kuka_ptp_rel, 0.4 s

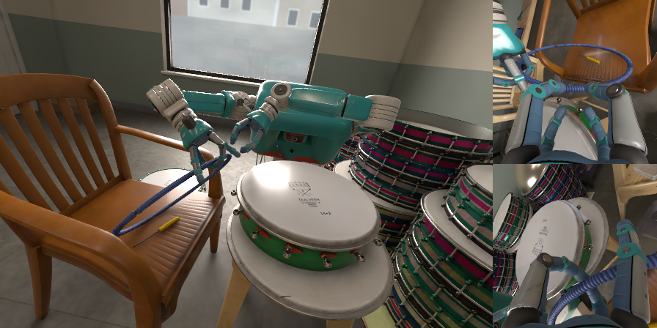R joints 100 78 -54 85 -53 63 -43, 658 -227 698, 26 75 -61, -21 -57 -79, 0, tips 0 -3 108, 79 0 120, 0 6 109, -79 0 120. L joints 136 18 -75 95 -119 69 -20, 485 -214 688, 54 -52 -66, -72 -70 -4, 43, tips 0 28 123, 28 0 123, 0 -28 124, -28 0 123. Torso joints 10. Camera 1123 -128 959, -88 -7 -46, -14 98 11

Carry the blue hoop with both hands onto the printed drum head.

R: SET_thumb({thumb_x 0.0, thumb_y -8.1, thumb_z 6.0})
R: SET_index({index_x 3.4, index_y 0.0, index_z -1.9})
R: SET_middle({middle_x 0.0, middle_y 11.8, middle_z 10.8})
R: SET_ring({ring_x -3.7, ring_y 0.0, ring_z -2.0})
L: PTP_REL {A1 -2.23, A2 -3.62, A3 -1.85, A4 -7.55, A5 -0.57, A6 -3.70, A7 -4.07}
